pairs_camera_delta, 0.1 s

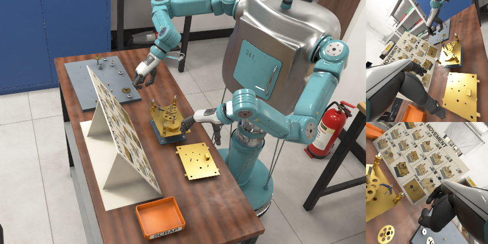R -156 -133 1464, -20 74 65, -73 33 -60, 7, tips 17 32 106, 18 63 108, 6 43 74. L 61 45 1229, -12 73 68, 91 35 -21, 96, tips 15 12 123, 21 -106 124, 4 -106 125. Base. Camera 1892, 12 -72 -68

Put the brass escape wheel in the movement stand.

R: position x=-35 y=-28 z=+31 rotation rx=+0.1 ry=+0.1 rz=-0.3 grip=-1 thumb thumb_x=+0 thumb_y=-1 thumb_z=+0 index index_x=+0 index_y=+0 index_z=+0 middle middle_x=+0 middle_y=+0 middle_z=+0 | L: position x=+0 y=+0 z=+0 | base forward=+0 left=+0 turn_left=+0.0
